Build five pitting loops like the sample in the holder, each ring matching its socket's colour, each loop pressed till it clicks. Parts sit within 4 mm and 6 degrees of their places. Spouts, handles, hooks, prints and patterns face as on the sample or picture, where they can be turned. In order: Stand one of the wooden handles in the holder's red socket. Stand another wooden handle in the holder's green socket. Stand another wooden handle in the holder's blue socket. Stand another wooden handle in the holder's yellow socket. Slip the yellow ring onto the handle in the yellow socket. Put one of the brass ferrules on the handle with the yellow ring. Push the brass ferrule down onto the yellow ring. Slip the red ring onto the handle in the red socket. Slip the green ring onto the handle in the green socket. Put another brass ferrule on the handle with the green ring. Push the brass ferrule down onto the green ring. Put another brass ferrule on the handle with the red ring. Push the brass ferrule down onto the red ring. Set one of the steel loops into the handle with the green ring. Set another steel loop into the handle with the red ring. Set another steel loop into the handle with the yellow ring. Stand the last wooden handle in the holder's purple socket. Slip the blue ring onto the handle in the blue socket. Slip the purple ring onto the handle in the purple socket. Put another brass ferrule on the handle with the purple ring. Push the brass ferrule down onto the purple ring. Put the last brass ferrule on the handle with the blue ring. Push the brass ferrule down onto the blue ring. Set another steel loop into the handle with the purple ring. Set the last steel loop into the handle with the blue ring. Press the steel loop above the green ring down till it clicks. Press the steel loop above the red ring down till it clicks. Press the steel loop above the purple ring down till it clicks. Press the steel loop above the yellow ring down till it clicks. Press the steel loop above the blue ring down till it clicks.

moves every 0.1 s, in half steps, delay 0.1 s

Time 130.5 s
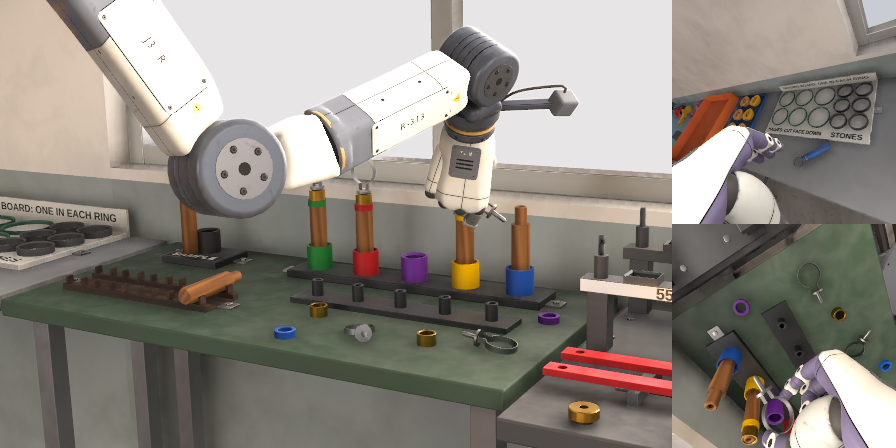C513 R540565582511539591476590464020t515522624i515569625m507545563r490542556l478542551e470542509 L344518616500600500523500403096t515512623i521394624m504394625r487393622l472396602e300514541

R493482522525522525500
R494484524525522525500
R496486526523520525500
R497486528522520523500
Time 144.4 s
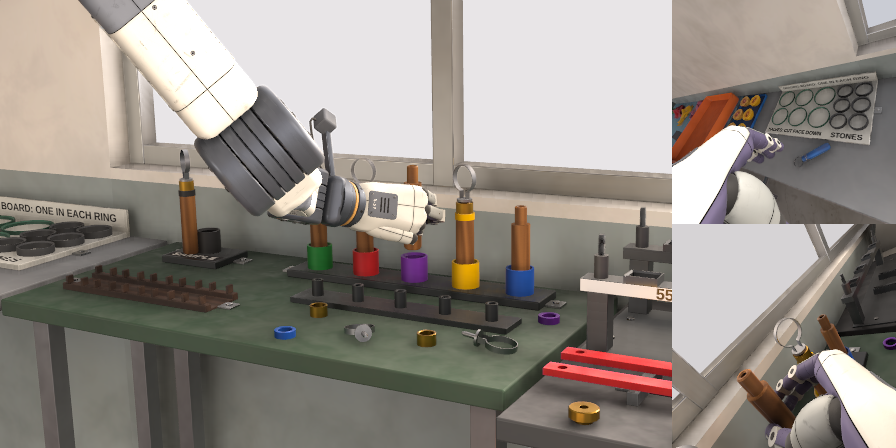C513 R523577614527538589596500471019t515528624i524562626m506563625r490543556l478541551e479537501 L344518616500600500523500403096t515512623i521394624m504394625r487393622l472396602e300514541

R500504500
R502512500e488510503
R502524500e474518504
R500534500e461526508
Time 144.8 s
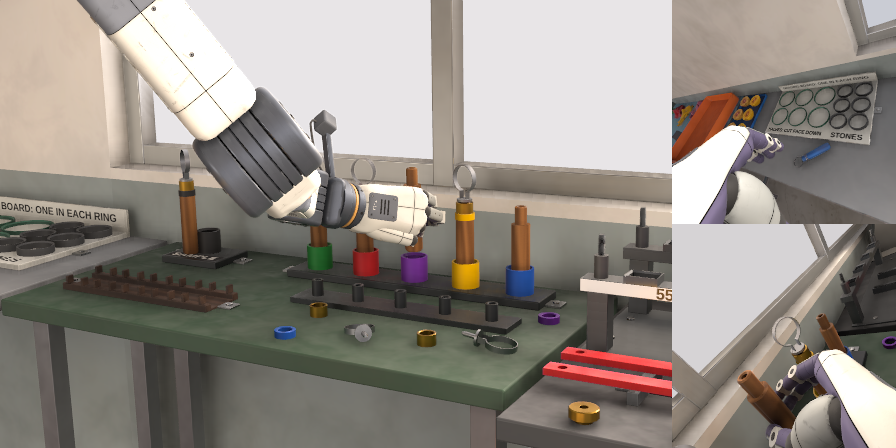C513 R523578614527538589596500471019t514528624i524562626m506563626r490543556l478541551e478538501 L344518615500600500523500403096t515512623i521394624m504394625r487393622l472396602e300514541

R500540500e451530510
R500540500e448530513
R500534500t501511497i499494498m500495498e451526512
R498524499t500504499i500498499m500498499e466518511
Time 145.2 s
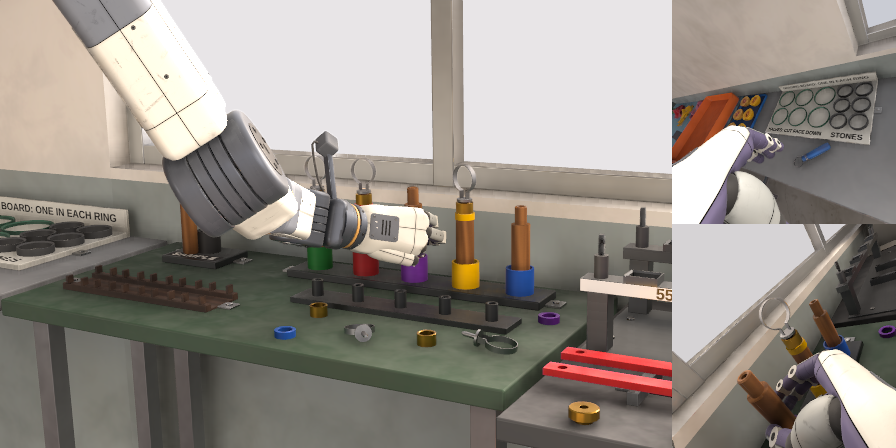C513 R524585614527538589596500471019t514528624i524562626m506563626r490543556l478541551e470543503 L344518615500600500523500403096t515512623i521394624m504394625r487393622l472396602e300514541

R500514498t500499500i500501500m500501500e481510505
Rt500497500i500503500m500503500e490504502
Rt500495500i500505500m500505500
R500502500t500493500i500510500m500510500r500498504l500500503
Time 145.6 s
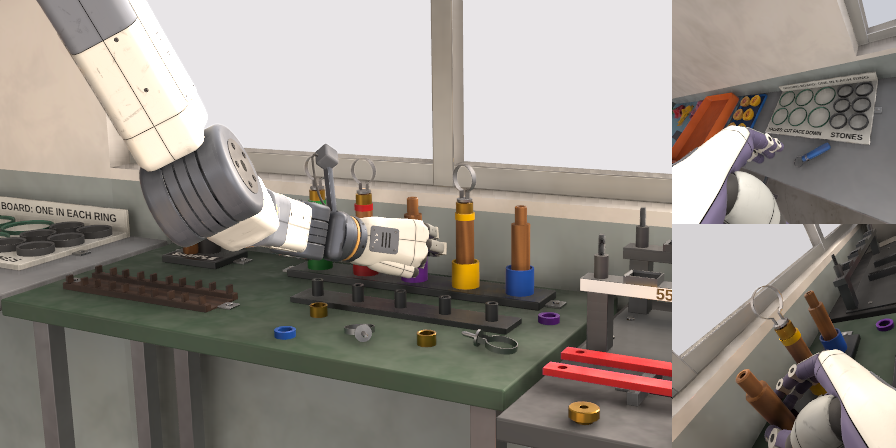C513 R523588614527538589596500471023t514526624i524564626m506564626r490543556l478541551e465546505 L344518615500600500523500403096t515512623i521394624m504394625r487393622l472396602e300514541

Rt500497500i500507500m500510500l500499503
Rm500504500r500498507l501498506
Rt501501500m500499500r500500504l500499503
Rr500500502
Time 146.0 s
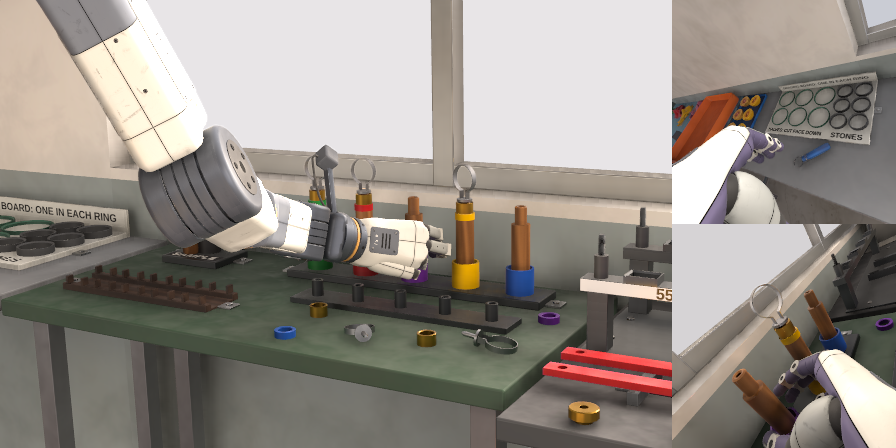C513 R523589614527538589596500471037t514521624i524572626m506574625r490541560l478540554e464546505 L344518616500600500523500403096t515512623i521394624m504394625r487393622l472396602e300514541

Rr500500502l500500502
hold
Rr500500502
Rr500500502l501500501
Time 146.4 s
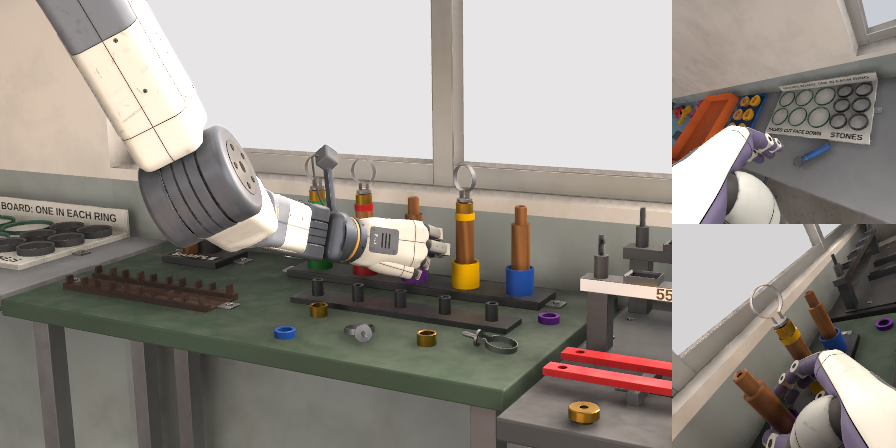C513 R523589614527538589596500471035t515522624i524572626m506572626r490541564l478540558e464546505 L344518615500600500523500403096t515512623i521394624m504394625r487393622l472396602e300514541

Rl501500501
Rr500499501
hold
R500500498
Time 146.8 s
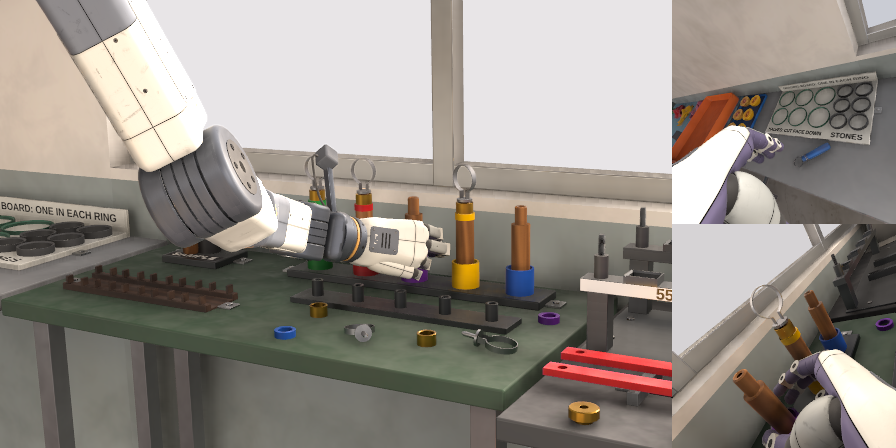C513 R523589614527538589596500471035t515522624i524572626m506572626r490540566l479540559e464546505 L344518615500600500523500403096t515512623i521394624m504394625r487393622l472396602e300514541

R495494487498500500500e492504483
R486490470496498499500e479512464
R477486458486496501500e469516450
R469488452476496504500e474512447
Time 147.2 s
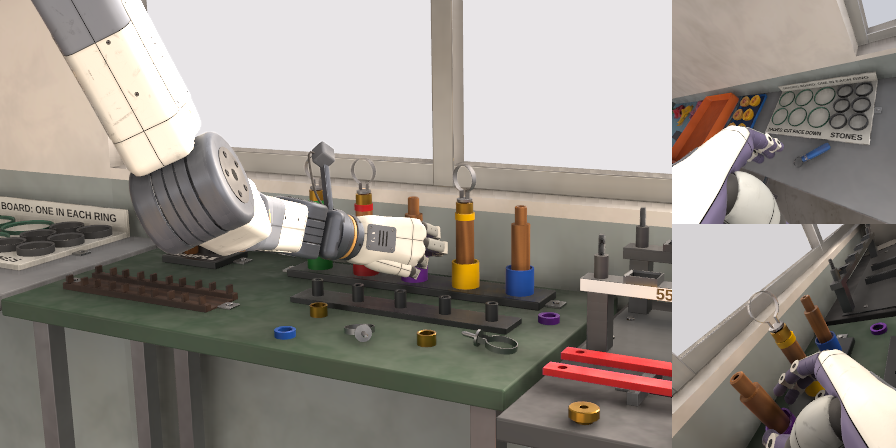C513 R522588610526540588596499471035t515522624i524572626m506572626r490540566l479540559e463547501 L344518616500600500523500403096t515512623i521394624m504394625r487393622l472396602e300514541

R463488451470496503500
R457494451466494504500
R453496450462492505500
R451498450462492505500e520488456
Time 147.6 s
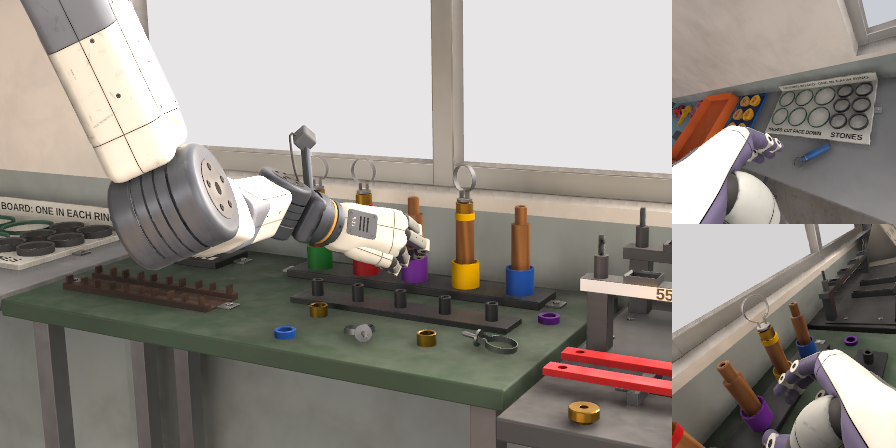C513 R514586600522559578597497475035t515522624i524572626m506572626r490540566l479540559e460548490 L344518615500600500523500403096t515512623i521394624m504394625r487393622l472396602e300514541

R451498450462492505500e521486462
R451498450462492505500e517488471
R451500452462492505500e511490477
R449500453462494505500e510492483
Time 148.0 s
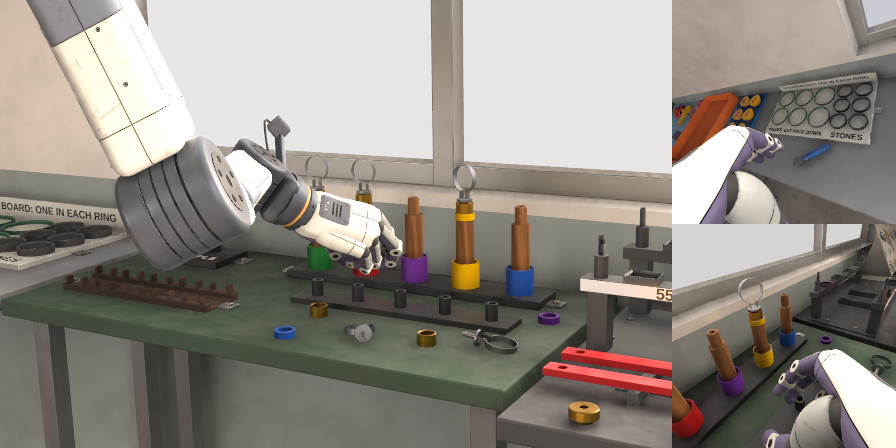C513 R503587589516578561598495481035t515522624i524572626m506572626r490540566l479540559e463545482 L344518615500600500523500403096t515512623i521394624m504394625r487393622l472396602e300514541

R449502453462494505500
R452502454462494505500
R452506454463492507500
R452510454463492507500
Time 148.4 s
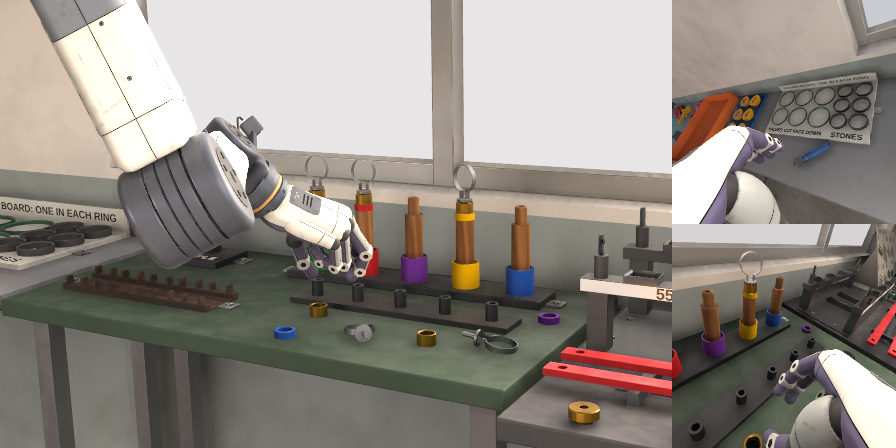C513 R493587579510591540599494487035t515522624i524572626m506572626r490540566l479540559e464544479 L344518615500600500523500403096t515512623i521394624m504394625r487393622l472396602e300514541

R452514454462494505500e503500503
R454520458462494505500
R462526464466494504500
R468532473470494505500
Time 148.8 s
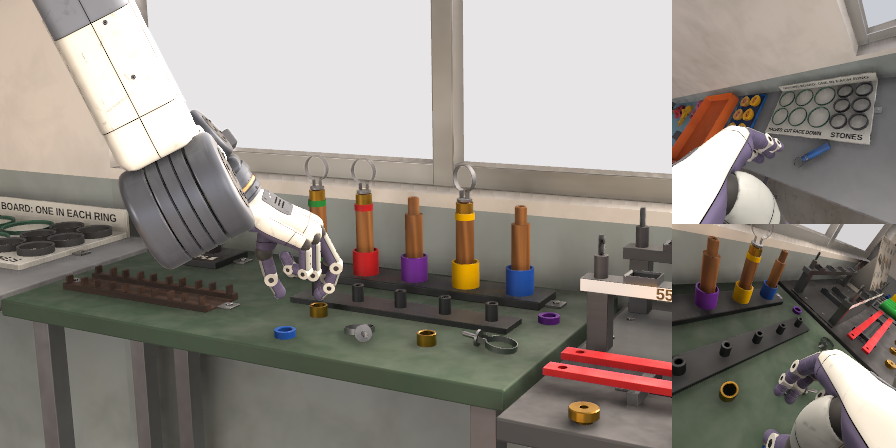C513 R483591569505599515600496493035t515522624i524572626m506572626r490540566l479540559e465544479 L344518615500600500523500403096t515512623i521394624m504394625r487393622l472396602e300514541

R479534481476496504500
R489532490482496502500
R497522497
R498510500496500501500
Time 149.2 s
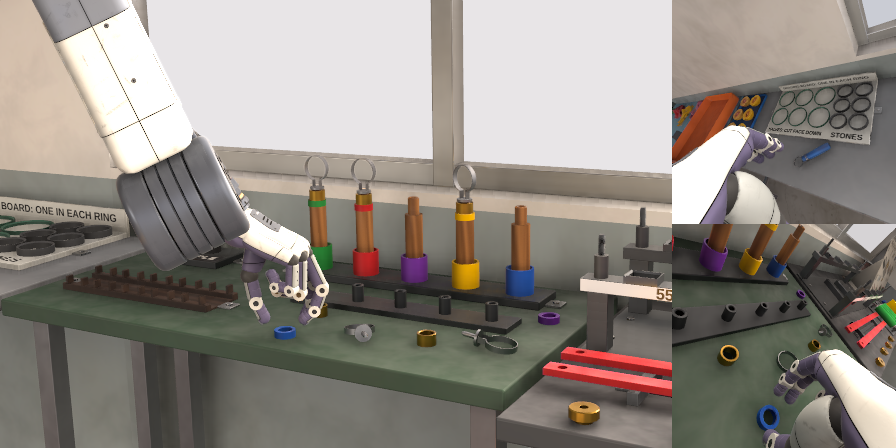C513 R479597564503600500600497497035t515522624i524572626m506572626r490540566l479540559e463545482 L344518615500600500523500403096t515512623i521394624m504394625r487393622l472396602e300514541

hold
R500500500
hold
R500504502
R500512502
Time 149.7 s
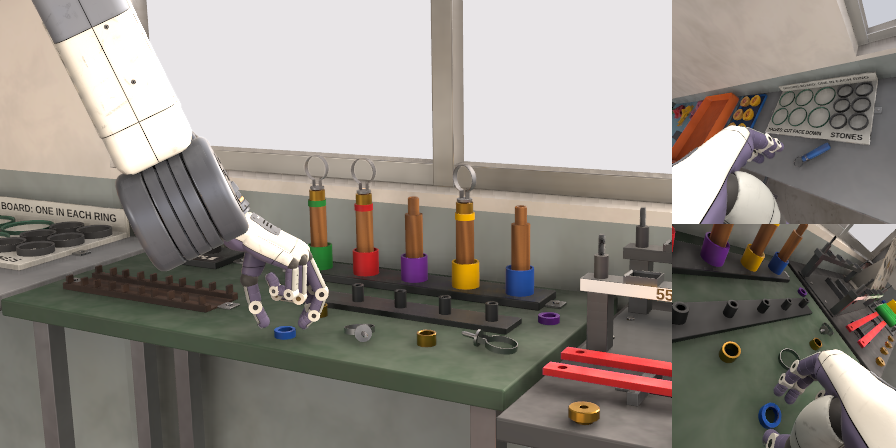C513 R479598564502600499600498496035t515522624i524572626m506572626r490540566l479540559e463546483 L344518615500600500523500403096t515512623i521394624m504394625r487393622l472396602e300514541

R500518502t500504500i500494500m500495500
R500516502
R500510500t500504500i500494500m500494500
R500504500t500504500i500494500m500494500
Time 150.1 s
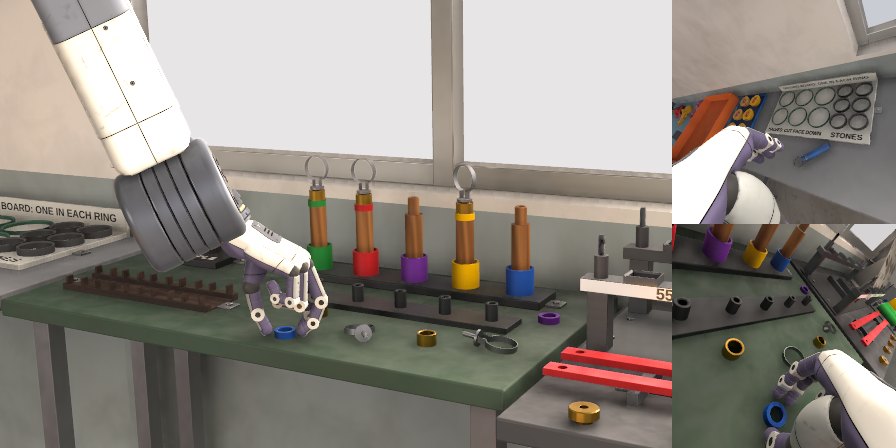C513 R479601565502600499600498496028t515524624i524568626m506568626r490540566l479540559e462546483 L344518615500600500523500403096t515512623i521394624m504394625r487393622l472396602e300514541

Ri500494500m500494500
Rt500504500i500493500m500494500
Rt500499500i500498500m500494500
Rt501505499i499497499m500498499
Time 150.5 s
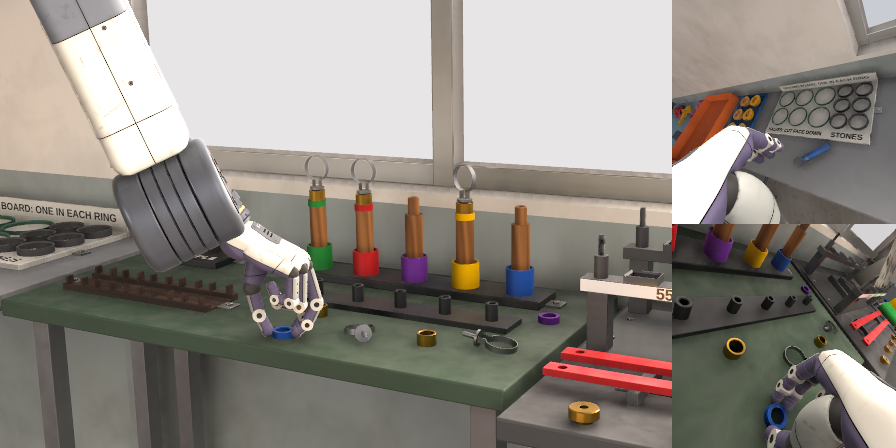C513 R479601565502600500600498496021t515526625i524562626m506562626r490540566l479540559e462546483 L344518615500600500523500403096t515512623i521394624m504394625r487393622l472396602e300514541

Rt501510498i499496498m500498498r500501498l500500499
Rt501513497i499495498m500497497r500500497l500500497
R507490502500498500500t501511498i499496499m500497498r500500497
R516472504500496500500m500496499r500500497l501501498e520490499
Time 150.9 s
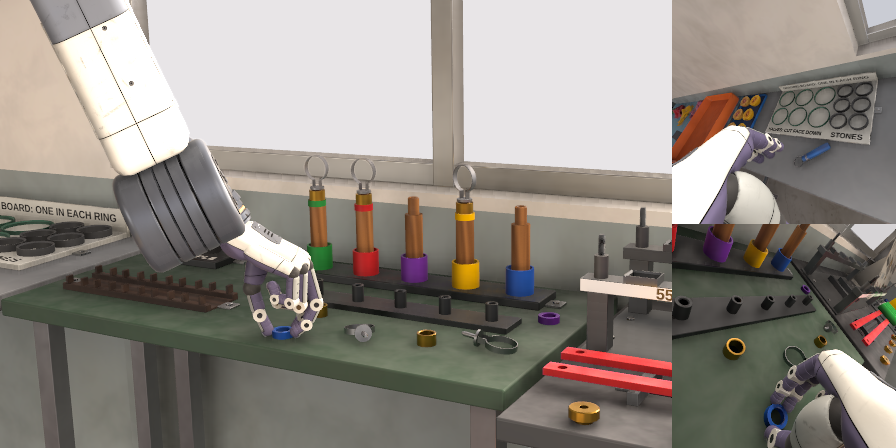C513 R479601565502600500600498496020t515526624i524561625m506561625r490541564l479540558e462546483 L344518615500600500523500403096t515512623i521394624m504394625r487393622l472396602e300514541

R536456514500492500500t501508498r500500497l501501498e536482503
R557450521500488500500m500496499r500500497l500501498e547476507
R577450528500484500500r500500497l500500498e554472511
R589454534500482500500t500507499r500501498l500500498e559466512
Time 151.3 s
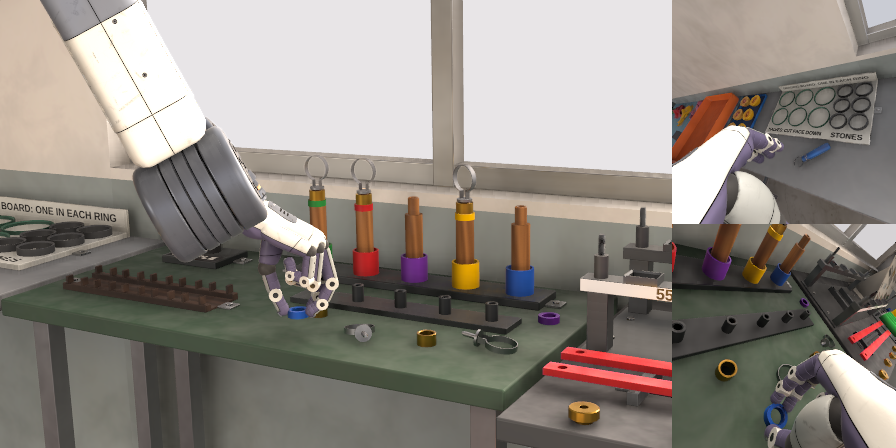C513 R486594567502600500600498501020t515527624i524561626m506561626r490540560l479541555e468543484 L344518615500600500523500403096t515512623i521394624m504394625r487393622l472396602e300514541

R596456536500482500500m500497499e557464515
R596458536500482500500e556462517
R595458534500482500500r499501500
R595460534500482498500i500496499
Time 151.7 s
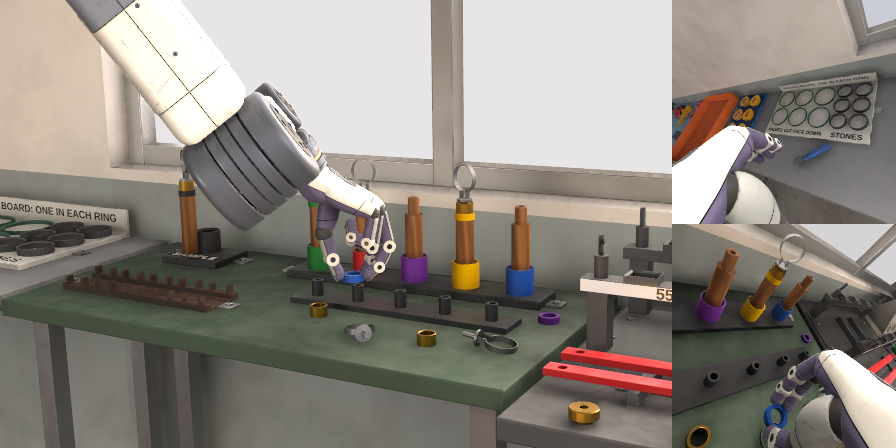C513 R504585574502600500599498514020t515526625i524561626m506561626r490541559l479541553e480536487 L344518616500600500523500403096t515512623i521394624m504394625r487393622l472396602e300514541

R596460536502482500500
R596460536502482500500e545458524
R596460536500482500500e546454526
R596460536500482498500
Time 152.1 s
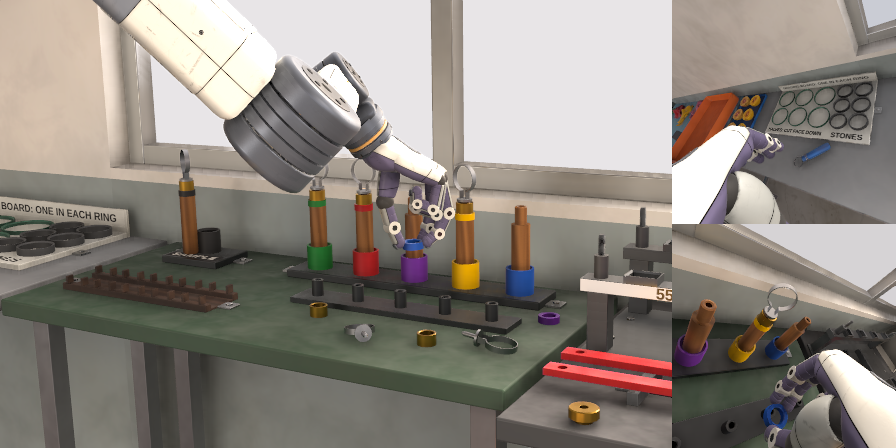C513 R524577581502600500596498527020t515526625i525561626m506561626r490542559l478541553e489528491 L344518615500600500523500403096t515512623i521394624m504394625r487393622l472396602e300514541

R596460536502482500500
R595462534502482500500
R588468532500484500500
R577474528500486498500
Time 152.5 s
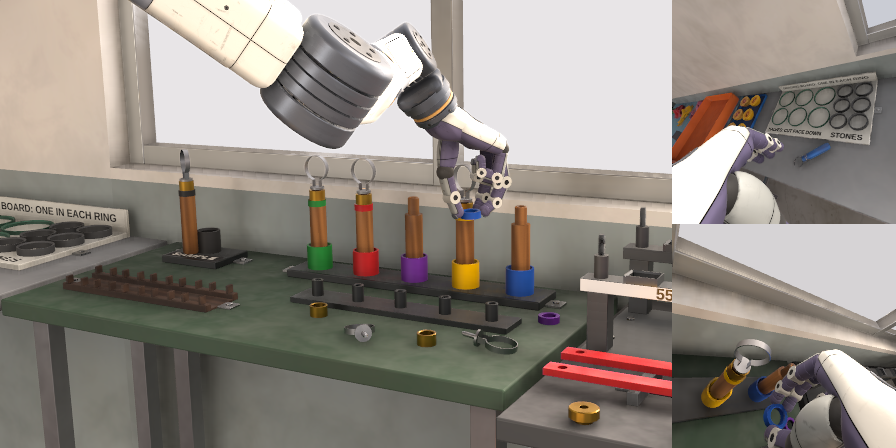C513 R543569588501600500592499539020t515526625i525561626m506561626r490542559l478541553e497520498 L344518615500600500523500403096t515512623i521394624m504394625r487393622l472396602e300514541

R561488522500488498500
R545500516501492498500
R525504510502496500500
R509504504
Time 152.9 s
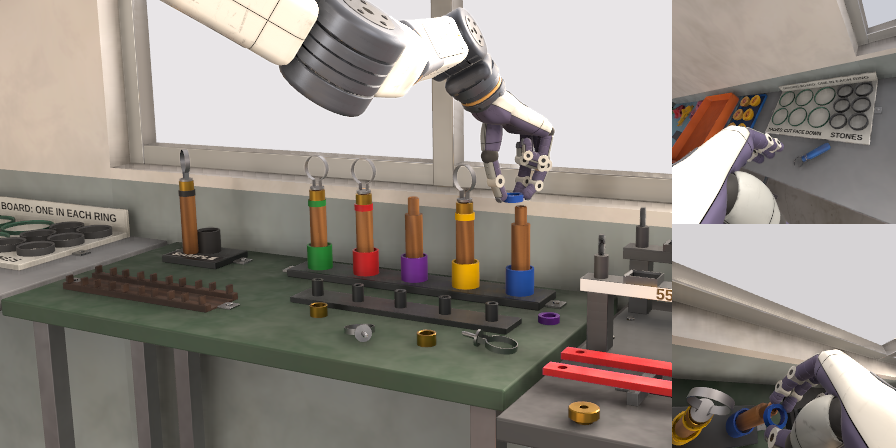C513 R556566593502600500589498546020t515526625i525561626m506561626r490542559l478541553e500514505 L344518616500600500523500403096t515512623i521394624m504394625r487393622l472396602e300514541

hold
hold
hold
hold
R502504501
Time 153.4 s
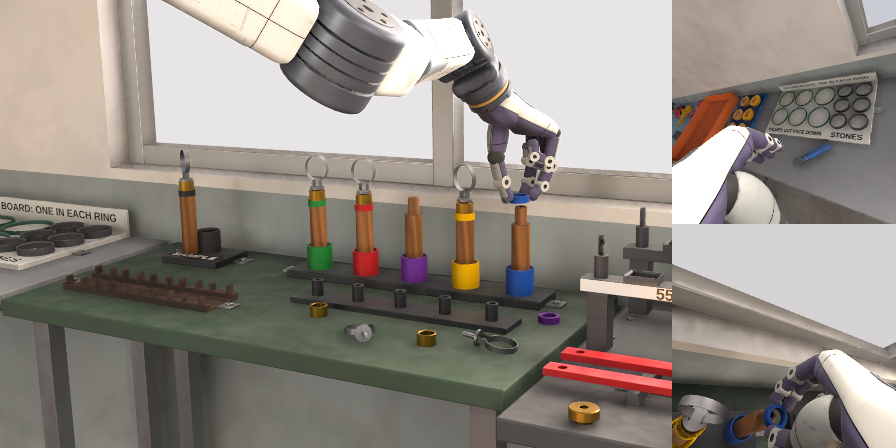C513 R557566594502600501588498547020t515526625i525561626m506561626r490542559l478541553e500514506 L344518615500600500523500403096t515512623i521394624m504394625r487393622l472396602e300514541

R503506503
R503510503t502507499l500500501e501496506
R500514502
R500520500
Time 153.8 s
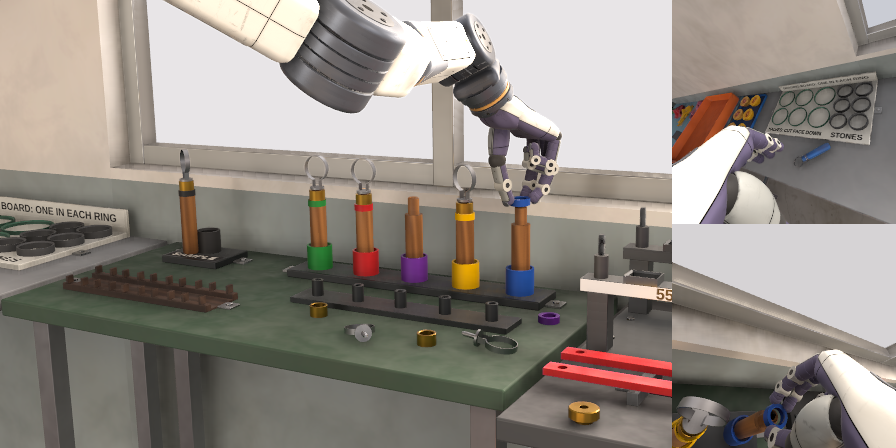C513 R558568594502600501588498547020t515526625i525561626m506561626r490542559l478541553e500514507 L344518616500600500523500403096t515512623i521394624m504394625r487393622l472396602e300514541

R500524500
R500524500
R500524500t500505499i499497499m500498499
R500516500t500502500i500499500m500499500
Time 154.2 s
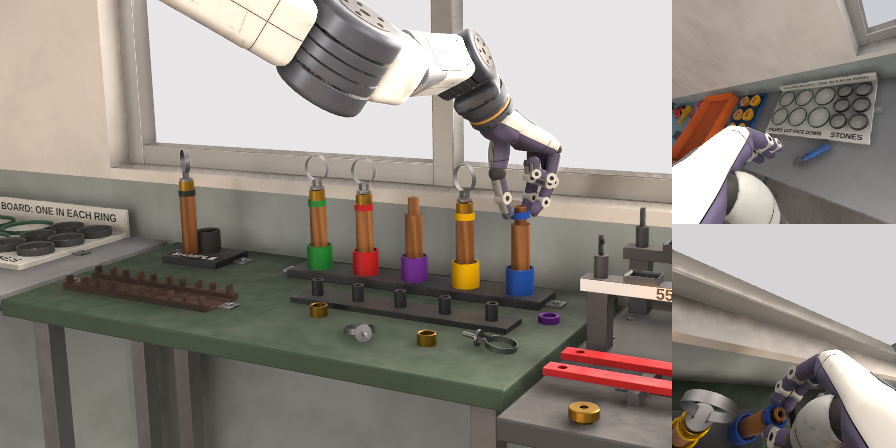C513 R558572594502600501588498547020t516526625i525561626m506561626r490542559l478541554e499515507 L344518615500600500523500403096t515512623i521394624m504394625r487393622l472396602e300514541

R500508500t500499500i500501500m500501500
Rt500497500i500503500m500503500
Rt500495500i500505500m500505500
Rt500493499i499511499m500510499r500499503l500500502
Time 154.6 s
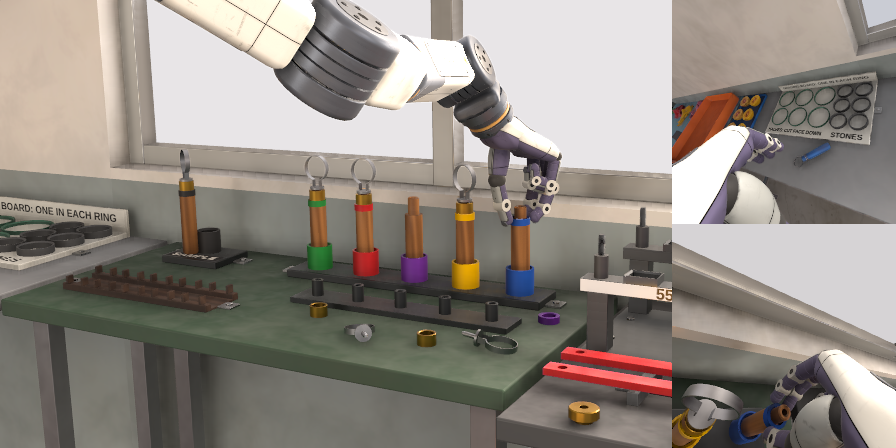C513 R558574594502600501588498547024t516524625i525563626m506563626r490542559l478541554e498516508 L344518615500600500523500403096t515512623i521394624m504394625r487393622l472396602e300514541

Rt500498499i499508499m500508499r500499505l500500503
Rt500501500m500504500
Rr500499503
R500490498t499501500m500501500r500500502l501500502
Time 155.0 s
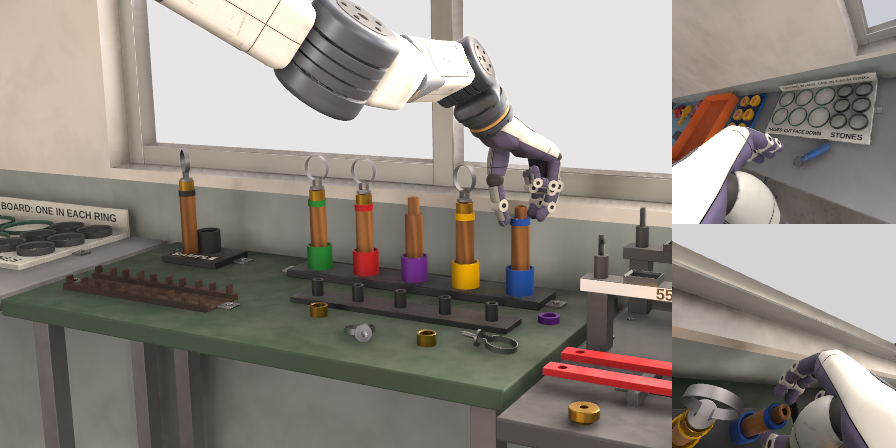C513 R558574594502600501588498547036t516521625i524572625m506572625r490541563l478541556e498516508 L344518615500600500523500403096t515512623i521394624m504394625r487393622l472396602e300514541

R500474494m500501500r500500502
R506474476500496500500
R511492446500492500500l500499501
R516518422500490500500
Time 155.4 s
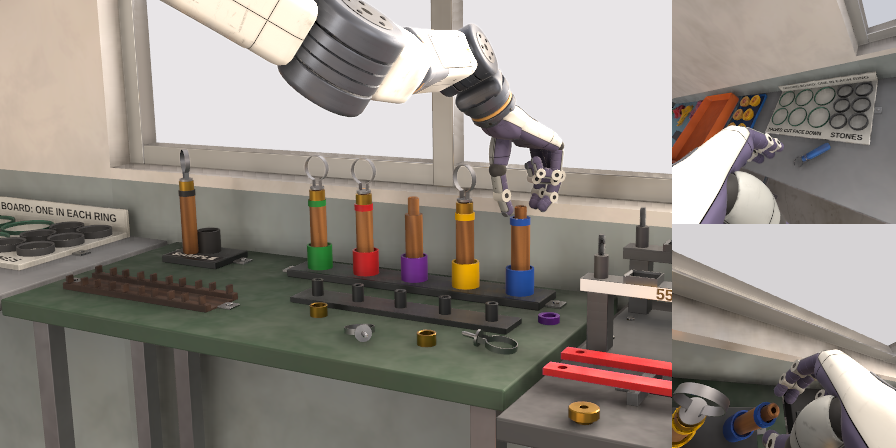C513 R558570591502600501588498548036t515521624i524572625m506572625r490540566l478541558e500515505 L344518616500600500523500403096t515512623i521394624m504394625r487393622l472396602e300514541

R518540413500488500500
R518560421500488500500l501499501
R513578437500488500500
R508584459500488500500
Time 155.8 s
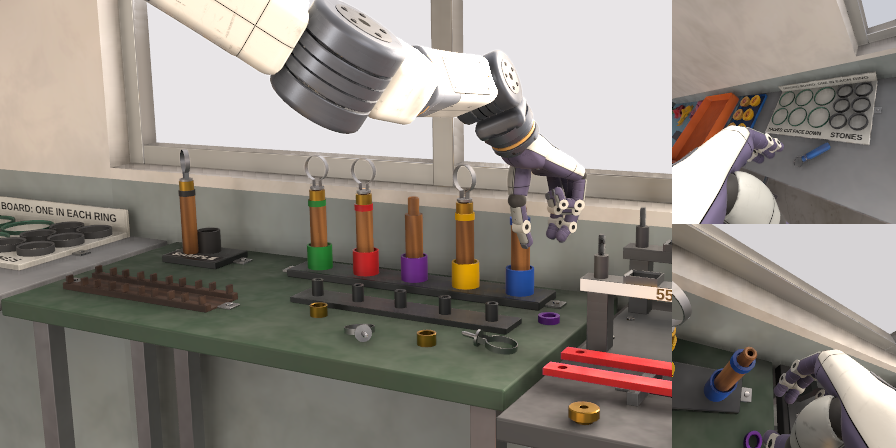C513 R562579575502600501583498555036t515521624i524572625m506572625r490540566l478539559e499517492 L344518615500600500523500403096t515512623i521394624m504394625r487393622l472396602e300514541

R504582476500490500500e491514504
R503570489500492500500
R503554495500494500500
R500536498
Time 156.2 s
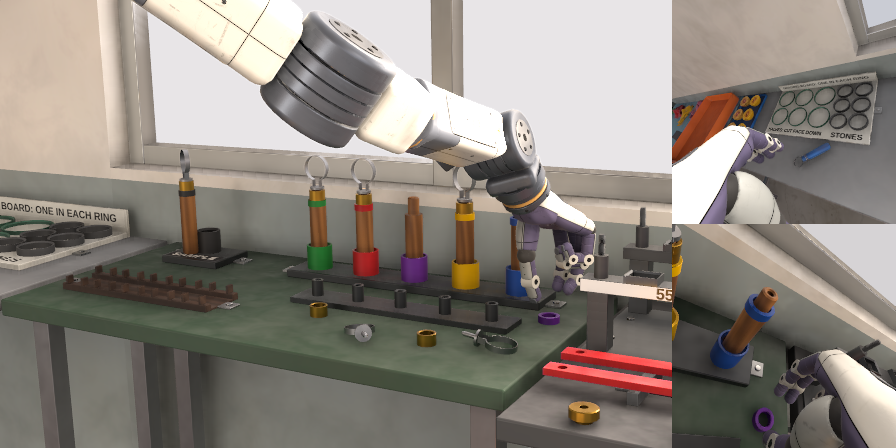C513 R563595570502600501579498561036t515521624i524572625m506572625r490540566l479539560e496520491 L344518616500600500523500403096t515512623i521394624m504394625r487393622l472396602e300514541

R500518498
hold
hold
hold
R500510502
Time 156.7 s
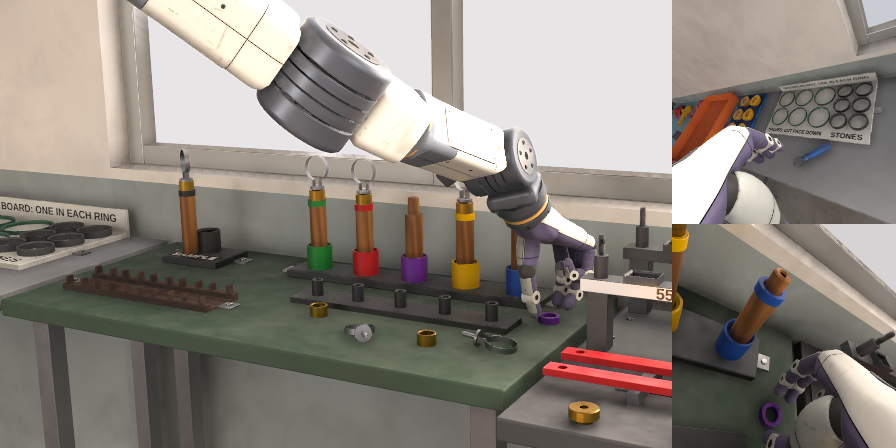C513 R563598570502600501579498561036t515521624i524572625m506572625r490540566l479539560e495521493 L344518615500600500523500403096t515512623i521394624m504394625r487393622l472396602e300514541

R499518504t500505500i500496500m500495500
R499518504
R500512502t500505500i500496500m500495500
R500506500t500504500i500496500m500495500
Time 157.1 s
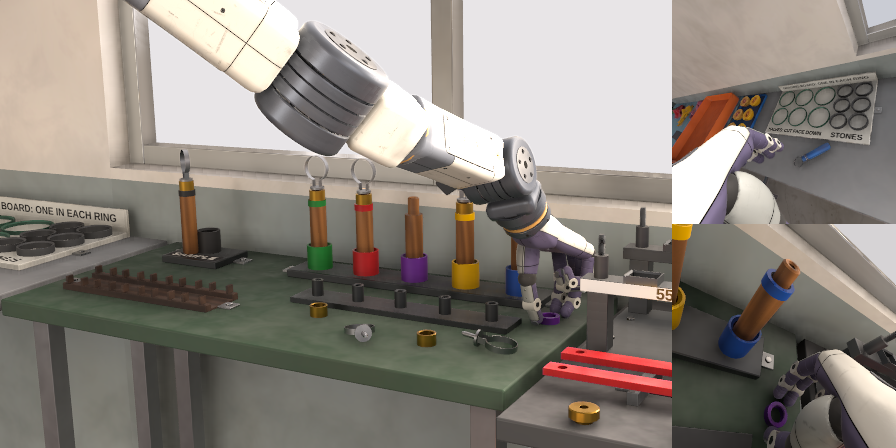C513 R563601571502600501579498561028t515525624i524568625m506568625r490540566l479539560e495522495 L344518616500600500523500403096t515512623i521394624m504394625r487393622l472396602e300514541

R500504498t500504500i500496500m500495500
Rt500505500i500496500m500495500
Rt500501500i500496500m500499500
Ri500496500
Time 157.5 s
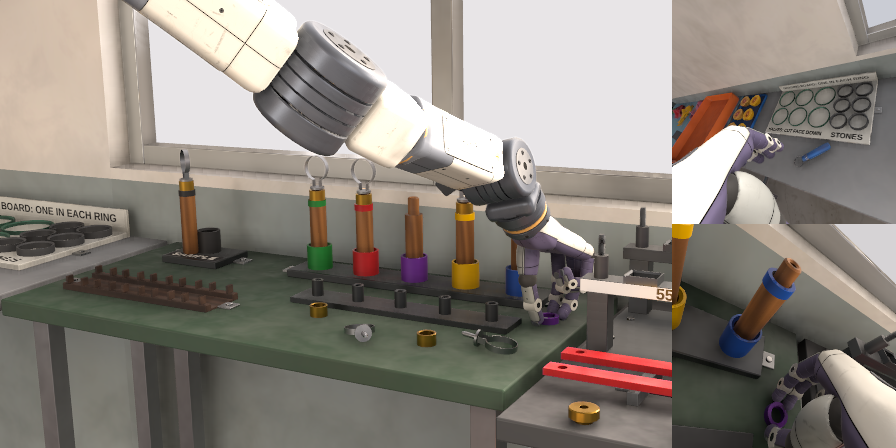C513 R562601571501600501579498561022t515527625i524564625m506564626r490540566l479539560e495522496 L344518615500600500523500403096t515512623i521394624m504394625r487393622l472396602e300514541

Rt500503499i500501500m500498499
Rt501508498i499499499m500495498r500500499l500500499
R498492499t501512497i499497499m500494498r500500497l500500497
R494472501500502498500l501500497
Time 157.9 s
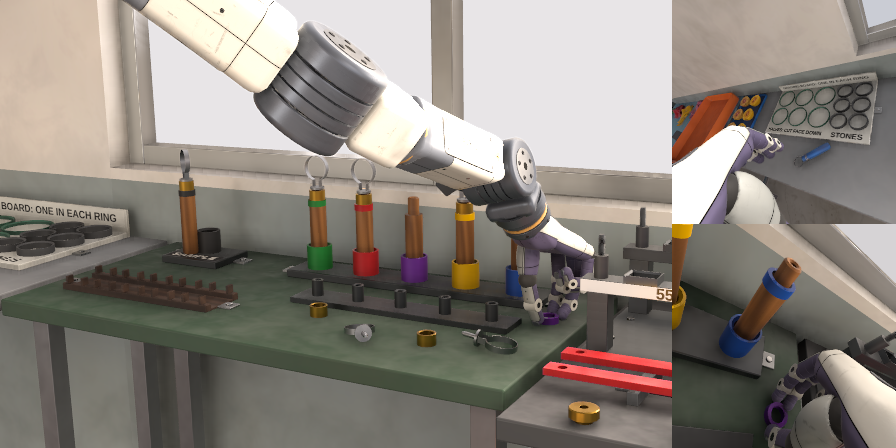C513 R562601571501600501579498561021t515528624i523564625m507563625r490540565l479539559e495522496 L344518615500600500523500403096t515512623i521394624m504394625r487393622l472396602e300514541

R481448507500506500500t500509498r500500497l501501497
R463428509500510500500t500507498m499495498r500500497l501501498
R447418511500514500500t500507499l500500498
R436412516500518500500i500497499r500500497l500500498
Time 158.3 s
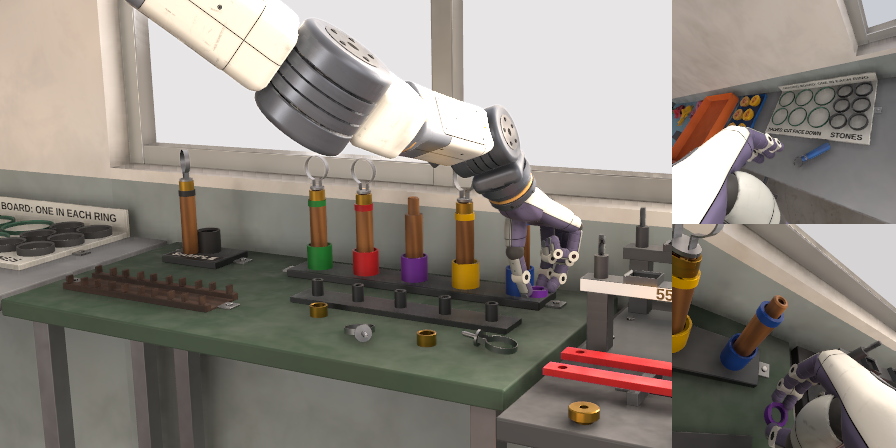C513 R557590572502600501582498557020t515528624i523564625m506563625r490540561l479540555e495521490 L344518615500600500523500403096t515512623i521394624m504394625r487393622l472396602e300514541

R431412521500518500500m500496499
R430414526500518500500r500501498l500501499
R430416534498518500500l500501499e505498513
R433420544499518502500t500507498r500502499e511494534
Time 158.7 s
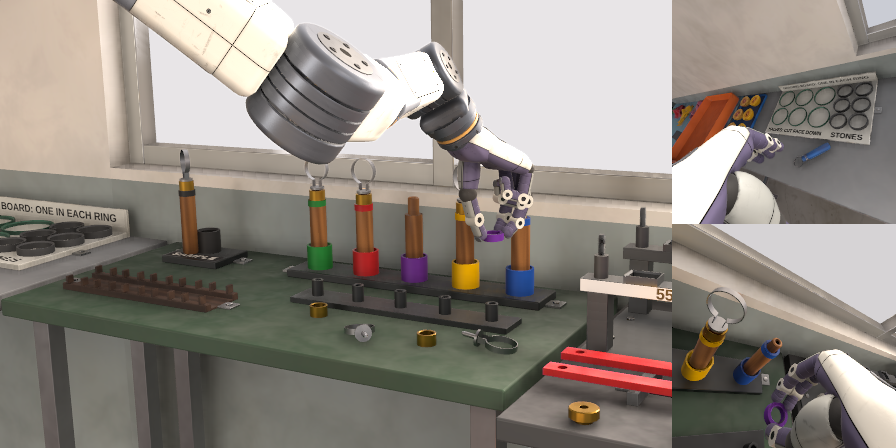C513 R544572576503600501588497547020t515528625i524563625m506563626r490541559l478540553e494522485 L344518615500600500523500403096t515512623i521394624m504394625r487393622l472396602e300514541

R436424559499518502500e512492557
R442432574500518502500e514490579
R452442588500518500500
R460452596498518500500
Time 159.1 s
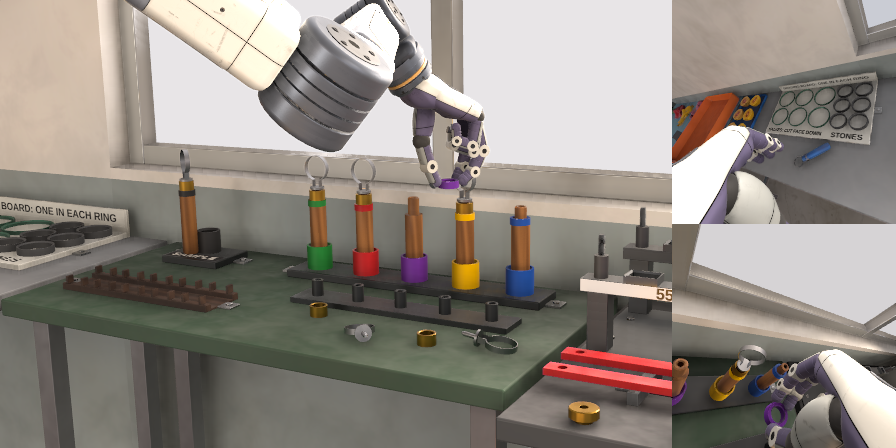C513 R532558588502600501594498535020t515528624i524563625m506563626r490542558l478541553e496521494 L344518615500600500523500403096t515512623i521394624m504394625r487393622l472396602e300514541

R466470603498518500500
R470494602500518500500
R475524589500518500500
R482552562500516500500
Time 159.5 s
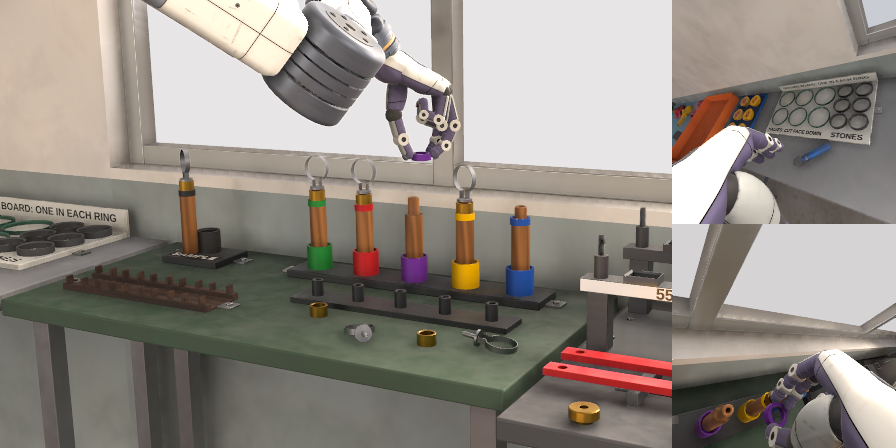C513 R525554608502600500597498522020t515528624i524563625m506563626r490542558l478541553e495518517 L344518616500600500523500403096t515512623i521394624m504394625r487393622l472396602e300514541

R490564535502512500500
R496560516502508500500
R499540504
R498520500500502500500
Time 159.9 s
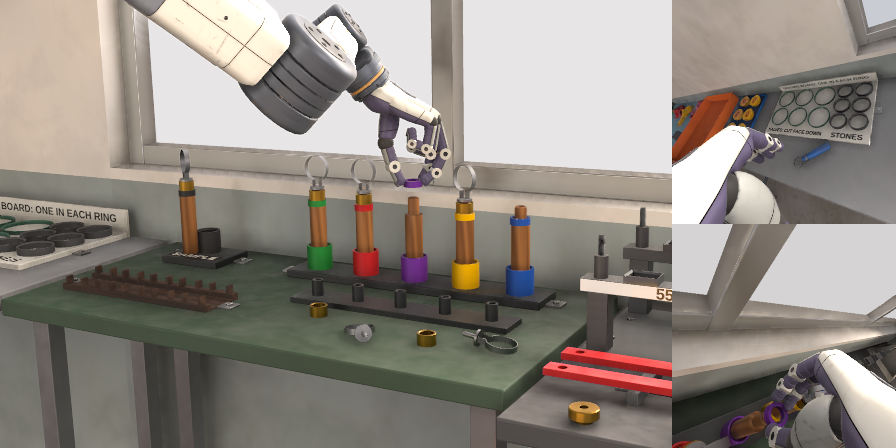C513 R523565615502600499599498514020t515528624i524563625m506563626r490542558l478541553e488521528 L344518616500600500523500403096t515512623i521394624m504394625r487393622l472396602e300514541

R500504500
hold
hold
R500508502
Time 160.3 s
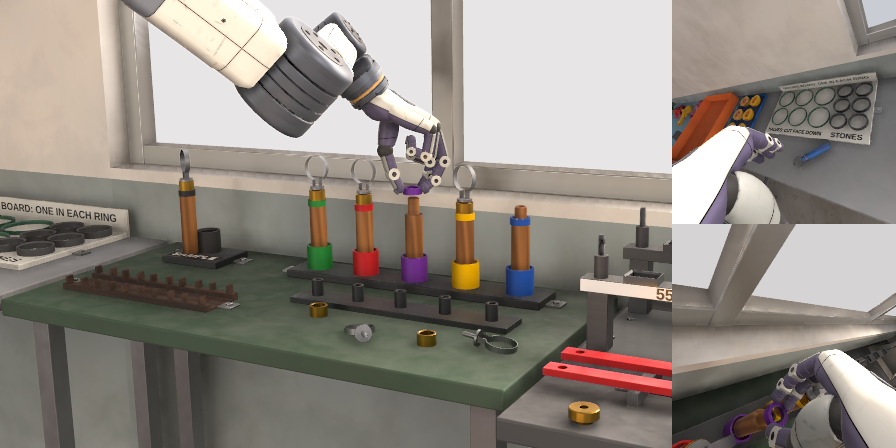C513 R523567615502600500599498514020t515528624i524563625m506563626r490542558l478541553e487522528 L344518616500600500523500403096t515512623i521394624m504394625r487393622l472396602e300514541

R501516504
R500524502
R500526500
R500526500
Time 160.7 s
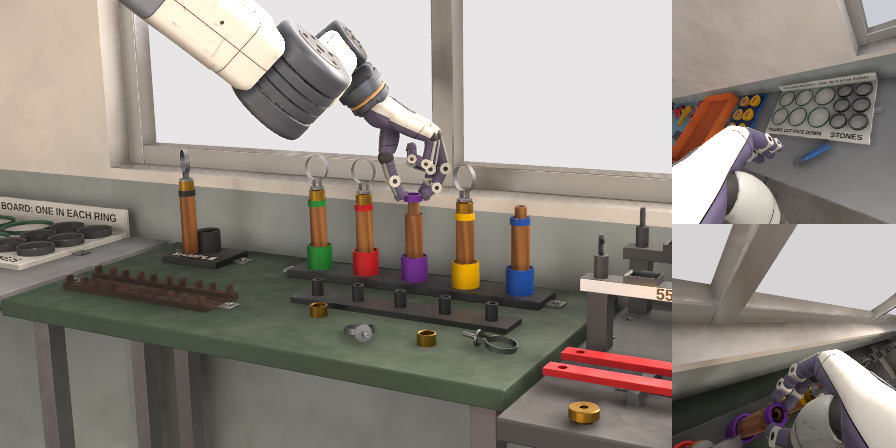C513 R523570615502600500599498514020t515528624i524563625m506563626r490542558l478541553e486523529 L344518615500600500523500403096t515512623i521394624m504394625r487393622l472396602e300514541

R500522500t501505499i499498499m500497499
R500514500t500502500i500499500m500499500
R500510500t500499500i500501500m500501500
Rt500497500i500503500m500503500
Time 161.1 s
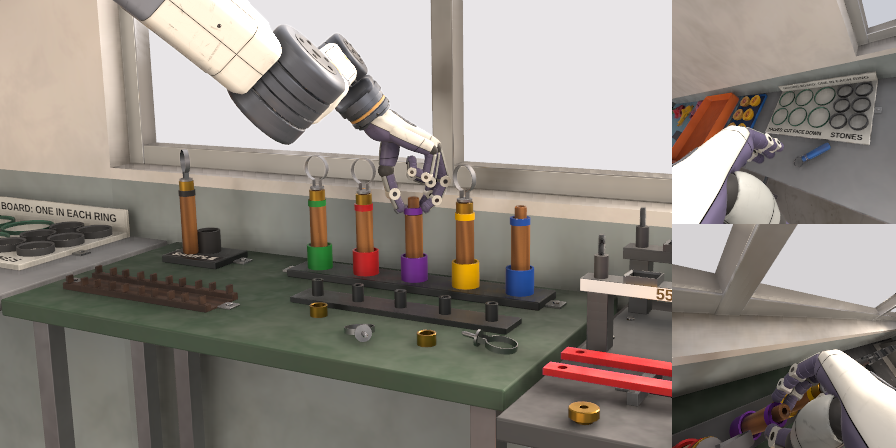C513 R523574615502600500599498514021t515527625i524564625m506564626r490542558l478541553e485524529 L344518615500600500523500403096t515512623i521394624m504394625r487393622l472396602e300514541

Rt500495500i500505500m500505500
Rt500494499i500507500m500508499r500500502l500500502
Rt500497500m500506500l500500503
Rm500503500r500497504l500500503
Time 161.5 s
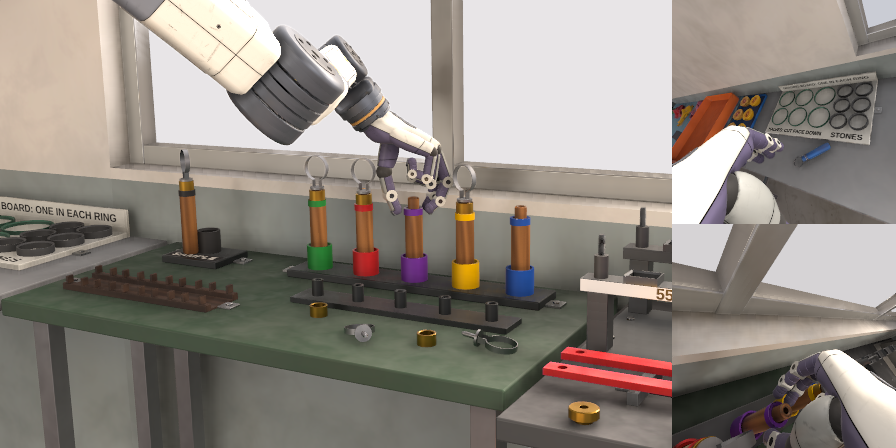C513 R523574615502600500599498514033t515522624i524570625m506570625r490542559l478541554e485524529 L344518615500600500523500403096t515512623i521394624m504394625r487393622l472396602e300514541

R500488498r500498504l500500503
R498470499500502500500r500499505
R489454488500508500500t500501500i500499500m500499500e513488493
R470450472500514500500l500500501
